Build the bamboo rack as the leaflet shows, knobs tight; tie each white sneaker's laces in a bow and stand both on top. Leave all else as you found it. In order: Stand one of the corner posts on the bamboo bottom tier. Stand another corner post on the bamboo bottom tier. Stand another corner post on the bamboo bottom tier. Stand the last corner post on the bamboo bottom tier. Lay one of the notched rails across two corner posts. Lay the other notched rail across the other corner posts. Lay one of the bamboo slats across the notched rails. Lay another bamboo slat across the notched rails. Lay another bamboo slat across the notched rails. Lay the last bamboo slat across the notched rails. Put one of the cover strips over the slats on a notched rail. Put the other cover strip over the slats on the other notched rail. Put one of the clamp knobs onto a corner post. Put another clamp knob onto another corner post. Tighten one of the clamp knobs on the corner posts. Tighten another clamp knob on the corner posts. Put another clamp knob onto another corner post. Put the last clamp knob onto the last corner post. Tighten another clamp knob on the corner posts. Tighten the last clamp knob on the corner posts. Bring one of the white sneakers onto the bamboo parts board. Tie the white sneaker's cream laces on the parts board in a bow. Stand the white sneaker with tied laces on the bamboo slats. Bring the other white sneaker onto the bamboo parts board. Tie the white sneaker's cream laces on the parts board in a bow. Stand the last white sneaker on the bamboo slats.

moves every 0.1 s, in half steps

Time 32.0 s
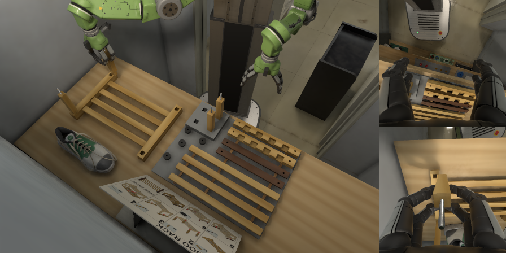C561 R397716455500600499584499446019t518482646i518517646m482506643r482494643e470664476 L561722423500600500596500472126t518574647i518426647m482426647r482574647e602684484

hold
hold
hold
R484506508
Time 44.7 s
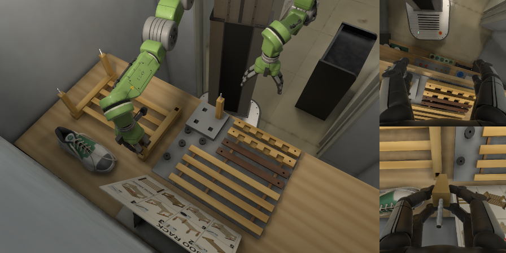C561 R441717353499600500585501447018t518482646i518516645m482505642r482494642e467657426 L561722423500600500596500472126t518574647i518426647m482426647r482574647e602684484

R478516518501500502500
R489514510501500502500
R497512504
R501508502
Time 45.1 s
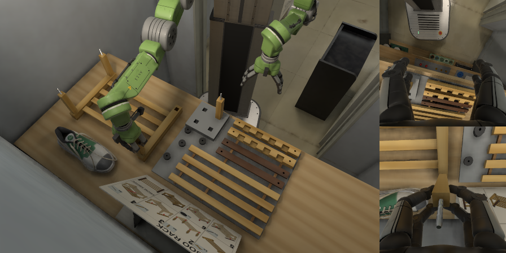C561 R438720356498600500585502447018t518482646i518516645m482505642r482494642e466659428 L561722423500600500596500472126t518574647i518426647m482426647r482574647e602684484

hold
hold
hold
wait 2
R501496502
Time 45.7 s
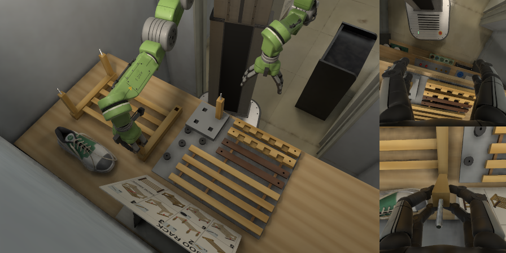C561 R438721356498600500584502447018t518482646i518516645m482505642r482494642e466659428 L561722423500600500596500472126t518574647i518426647m482426647r482574647e602684484

hold
hold
hold
R500508504
R500516504
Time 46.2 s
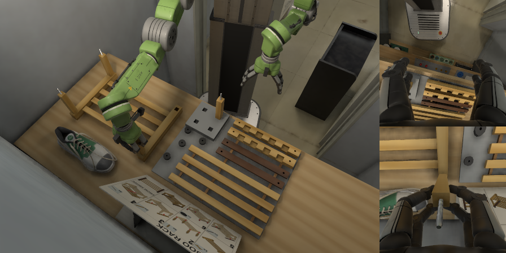C561 R438721356498600500584502447018t518482646i518516645m482505642r482494642e466659428 L561722423500600500596500472126t518574647i518426647m482426647r482574647e602684484

R501520502
R500516500
R501512502
hold
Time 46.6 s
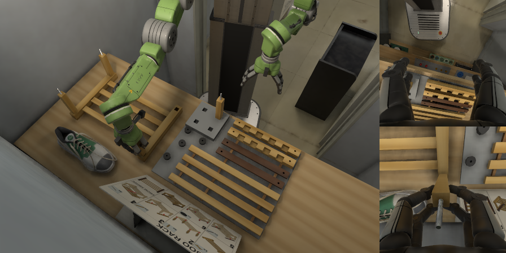C561 R438725356498600500584502447018t518482646i518516645m482505642r482494642e466660428 L561722423500600500596500472126t518574647i518426647m482426647r482574647e602684484

hold
Rt500513495i500482493m500491496r500509496
Rt500504499i500494498m500497499r500503499
Rt500499500i500501500m500501500r500499500
Rt500499500i500501500m500501500r500499500
Rt500498500i500501500m500502500r500498500
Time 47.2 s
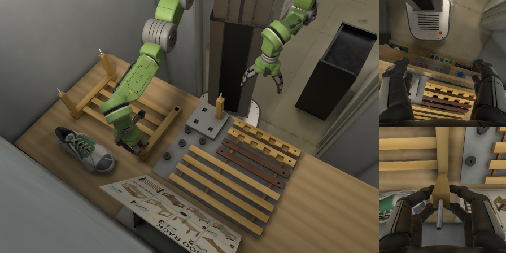C561 R438725356498600500584502447022t518480646i518519646m482507642r482492643e466660428 L561722423500600500596500472126t518574647i518426647m482426647r482574647e602684484

Rt500498500i500502500m500502500r500498500
Rt500494500i500506500m500508501r500492501
Rt500491500i500510500m500517503r500484502
Rt500493501i500509501m500517504r500484503
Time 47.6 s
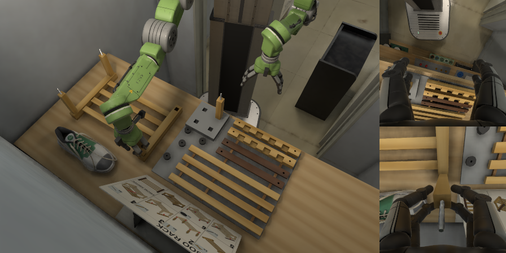C561 R438725356498600500584502447037t518473646i518526646m482518644r482482644e466660428 L561722423500600500596500472126t518574647i518426647m482426647r482574647e602684484

Ri500505501m500513503r500487503
Rm500507502
Rm500504501r500496501
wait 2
R501496502m500501500
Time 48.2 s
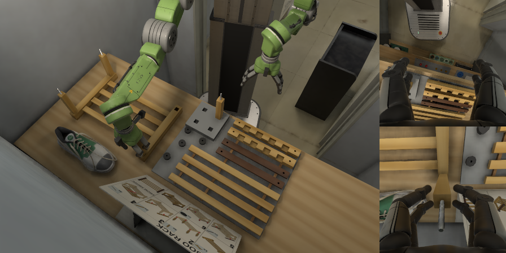C561 R438725356498600500584502447042t518471647i518529647m482528647r482472647e466660428 L561722423500600500596500472126t518574647i518426647m482426647r482574647e602684484

R501490502
R501482502
R501470502
R502460504
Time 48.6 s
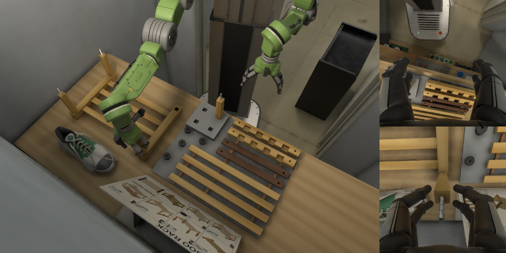C561 R438722356498600500584502447042t518471647i518529647m482529647r482472647e466659428 L561722423500600500596500472126t518574647i518426647m482426647r482574647e602684484

R502442504
R502426504e498466496
R506412508e502456499 Le500498500
R516410519502498499500
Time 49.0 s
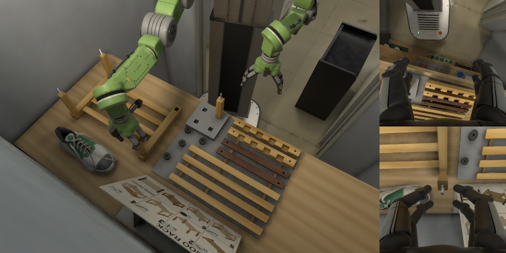C561 R438710356498600500584502446042t518471647i518529647m482529647r482472647e467653428 L561722423500600500596500472126t518574647i518426647m482426647r482574647e602683484

R542440541502496499500
R565474565502494499500
R579496579502492499500
R579500579502492499500
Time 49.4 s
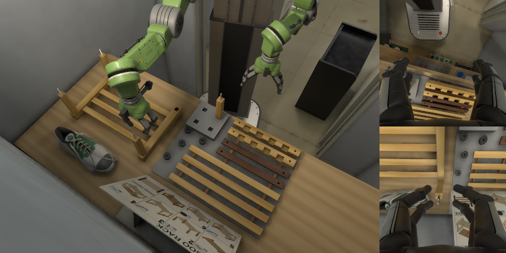C561 R450699368498600499587501450042t518471647i518529647m482529647r482472647e474655440 L561722423500600500596500472126t518574647i518426647m482426647r482574647e602683484

R581502578502492499500
R581504578504492498500
R580504576504492498500
R581504573504492498500
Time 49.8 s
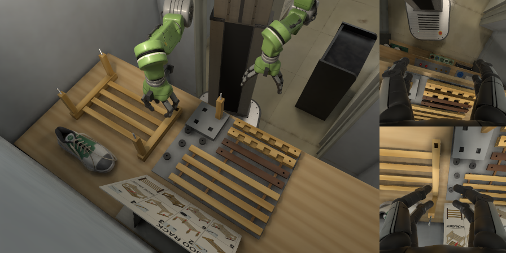C561 R467699383498600499589501455042t518471647i518529647m482529647r482472647e482659456 L561722423500600500596500472126t518574647i518426647m482426647r482574647e602684484

R584502571502492499500
R586502570502492499500
R590502566503490496500
R591506559503490496500 L497498499
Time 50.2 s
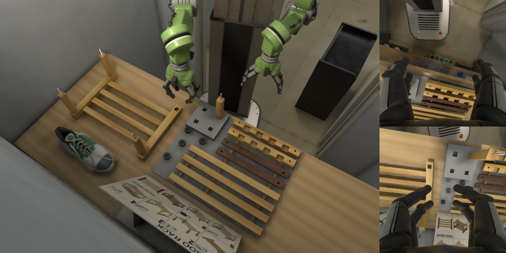C561 R483700395498600499591501460042t518471647i518529647m482529647r482472647e486661471 L561722423500600500596500472126t518574647i518426647m482426647r482574647e602684484

R571524555502490499500 L487492484
R545542558502490499500 L475484465500502500500
R510548562503492496500 L462476448
R486546568503494496500 L452468437500504500500
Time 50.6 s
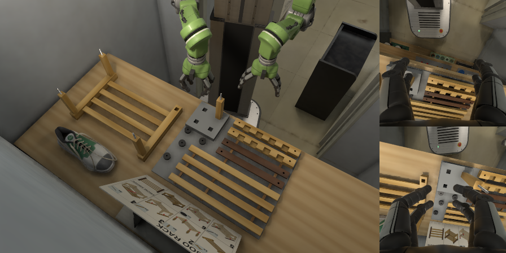C561 R495706409499600499594501467042t518471647i518529647m482529647r482472647e486666482 L556719416500600500596500471126t518574647i518426647m482426647r482574647e597685476

R473542579502496499500 L445462429
R473538592500496500500 L441458425498504501500
R474536599500496500500e494520602 L439454421498506501500e470482455
R477536600502496499500 L439452421498506501500
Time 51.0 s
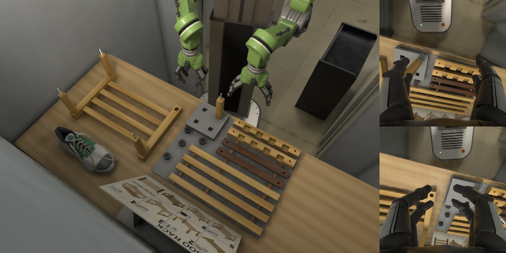C561 R491714425500600499595500469042t518471647i518529647m482529647r482472647e485670502 L546713403500600500595500468126t518574647i518426647m482426647r482574647e586677459

R478534592503496501500e502520591 L437444438500508500500
R482528579503496501500e506520580 L434432464500514500500
R489518553e505514554 L422442488498520501500
R497508524 L406460506498524501500
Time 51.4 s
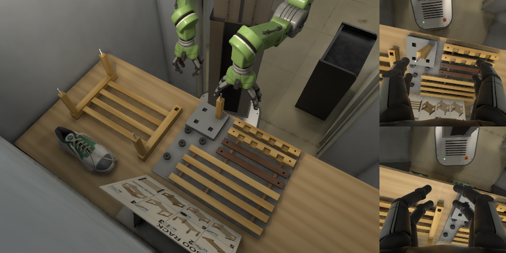C561 R487720444500600499596500472042t518471647i518529647m482529647r482472647e486673519 L529699393501600501591500459126t518574647i518426647m482426647r482574647e576664447

R499504507 L410476517498522501500
L429482523499520503500
R502500499500500500500 L458490519499514503500
L485496510
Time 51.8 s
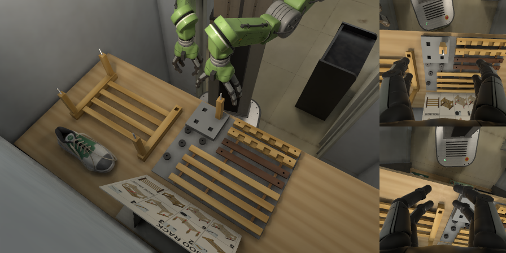C561 R487721444500600500596500472042t518471647i518529647m482529647r482472647e486673520 L514696397501600500584499446126t518574647i518426647m482426647r482574647e569660443

hold
hold
hold
R500500500 L500500500
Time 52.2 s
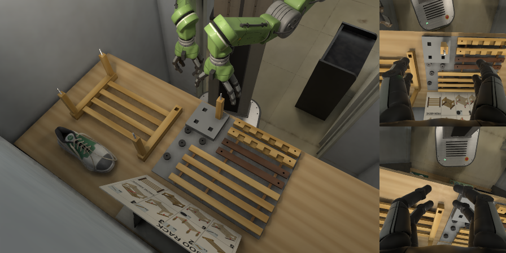C561 R487721444500600500596500472042t518471647i518529647m482529647r482472647e486673520 L514695397500600500584500446126t518574647i518426647m482426647r482574647e569661443

L500502500t500497500i500503500m500504500r500496500
L502512504t500491500i500509500m500509500r500491500
L505522506t500488500i500512500m500512500r500488500e509514509
L509528509t500490500i500511500m500511500r500489500e513512511
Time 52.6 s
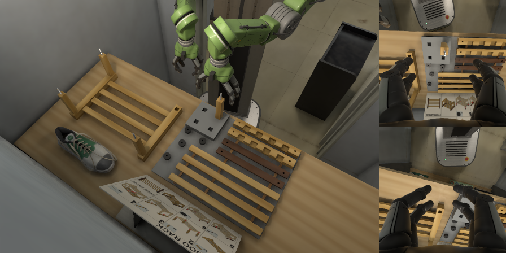C561 R487721444500600500596500472042t518471647i518529647m482529647r482472647e486673520 L514698397500600500584500446115t518565647i518435647m482435647r482565647e570662444

L508524507t500493500i500511500m500511500r500489500e512508510
L505516506t500494500i500511500m500511500r500489500
Lt500495500i500511500m500511500r500489500
Lt500494500i500511500m500511500r500489500
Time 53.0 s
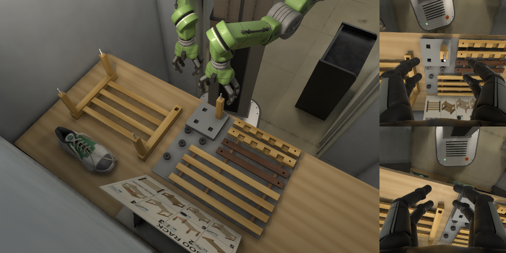C561 R487721444500600500596500472042t518471647i518529647m482529647r482472647e486673520 L515701398500600500584500446092t518556647i518448647m482448647r482552647e571664445

Lt500493500i500511500m500511500r500489500
Lt500492500i500511500m500511500r500489500
Lt500491500i500512500m500512500r500488500
Lt500491500i500512500m500512500r500488500
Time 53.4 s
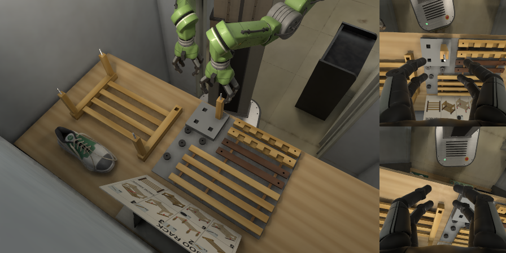C561 R487721444500600500596500472042t518471647i518529647m482529647r482472647e486673520 L515701398500600500584500446070t518547647i518461647m482462647r482538647e571664445

Lt500491500i500506500m500505500r500495500
Lt500491500i500505500m500505500r500495500
Lt500488500i500504500m500504500r500496500
Lt500496499i500509498m500509498r500491498
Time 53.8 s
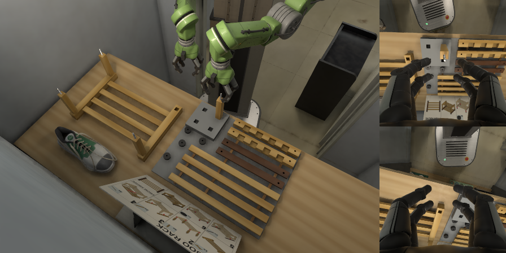C561 R487721444500600500596500472042t518471647i518529647m482529647r482472647e486673520 L515701398500600500584500446050t518535647i518469647m482469647r482531647e571664445

Lt500486496i500524493m500524493r500476493
Lt500498500i500501500m500501500r500499500
Lt500499501i500493502m500493502r500507502
hold
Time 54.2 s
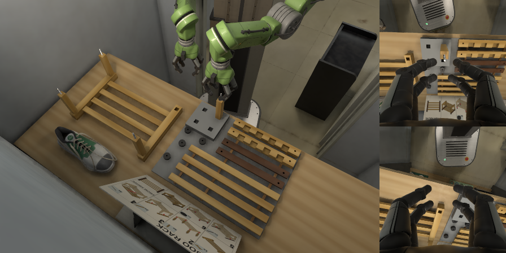C561 R487721444500600500596500472042t518471647i518529647m482529647r482472647e486673520 L515701398500600500584500446035t518528646i518477646m482477646r482523646e571664445

hold
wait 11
L502498499
hold
L502500499
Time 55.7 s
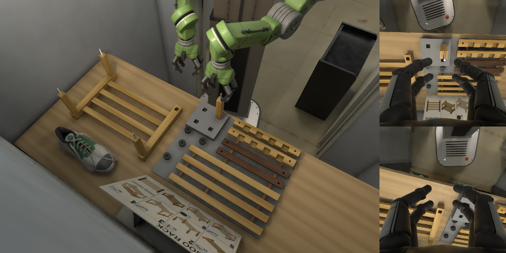C561 R487721444500600500596500472042t518471647i518529647m482529647r482472647e486673520 L515701398500600500584500446042t518529647i518471647m482471647r482529647e571664445

hold
hold
L500502500
L501518497
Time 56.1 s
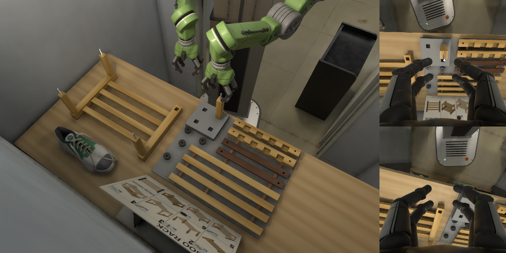C561 R487721444500600500596500472042t518471647i518529647m482529647r482472647e486673520 L515702398500600500584500446042t518529647i518471647m482471647r482529647e571664445

L502536495e504516503
Re500498500 L503552496e507524505
Re500496500 L502562499e508532507
L500566500
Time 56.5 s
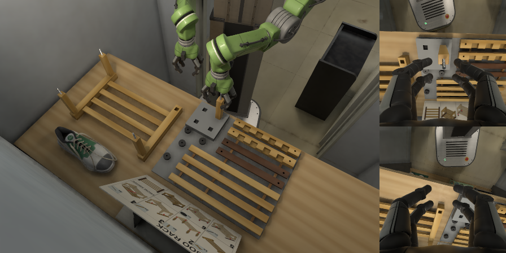C561 R487721444500600500596500472042t518471647i518529647m482529647r482472647e486673520 L515714397500600500584500446042t518529647i518471647m482471647r482529647e572669445

L501566502
L501558502
L501546502
L501524502
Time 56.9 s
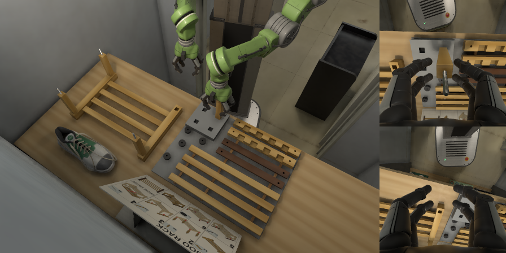C561 R487721444500600500596500472042t518471647i518529647m482529647r482472647e486672520 L515725397501600500584500446042t518529647i518471647m482471647r482529647e573675446

hold
L502500499
hold
Lt500497500i500503500m500503500r500497500
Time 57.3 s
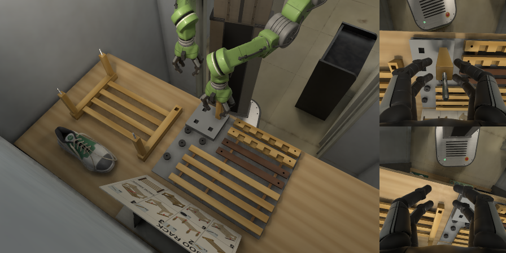C561 R487721444500600500596500472042t518471647i518529647m482529647r482472647e486672520 L515725397500600500584500446042t518529647i518471647m482471647r482529647e573676446

Lt500491500i500509500m500509500r500491500
Lt500488500i500512500m500512500r500488500
Lt500498499i500504499m500504499r500496499
Lt500492497i500512496m500512496r500488496
